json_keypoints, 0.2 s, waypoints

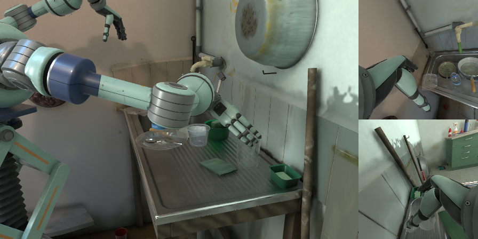R 473 -643 120, 42 -61 -67, -83 -56 0, 90, tips 15 -7 124, 21 96 127, 4 101 125, -13 101 122. L 594 -4 387, 0 0 -100, -100 0 0, 96, tips 15 12 123, 21 -106 124, 4 -106 125, -13 -107 122. Camera -360 -877 445, 81 48 -32, 50 -86 -2
{"right": {"points": [422.9, -569.5, 200.1, 518.6, -612.1, 119.8, 427.8, -674.2, 119.9], "thumb": [15.1, -6.5, 124.1], "index": [20.8, 96.3, 127.0], "middle": [4.0, 100.7, 125.4], "ring": [-12.5, 101.3, 121.6]}, "left": {"points": [594.1, -4.4, 506.6, 536.2, -4.3, 386.6, 652.2, -4.2, 386.6], "thumb": [15.0, 11.9, 123.1], "index": [21.1, -105.6, 124.2], "middle": [4.0, -106.2, 125.3], "ring": [-12.6, -106.9, 121.5]}}

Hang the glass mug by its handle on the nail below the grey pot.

{"right": {"points": [423.0, -568.7, 160.2, 514.6, -615.0, 79.7, 429.8, -671.9, 80.8], "thumb": [15.1, -0.5, 124.1], "index": [20.9, 99.2, 125.0], "middle": [4.0, 95.7, 125.4], "ring": [-12.5, 96.7, 121.7]}, "left": {"points": [593.9, -4.8, 506.8, 536.0, -4.8, 386.8, 652.0, -4.7, 386.9]}}
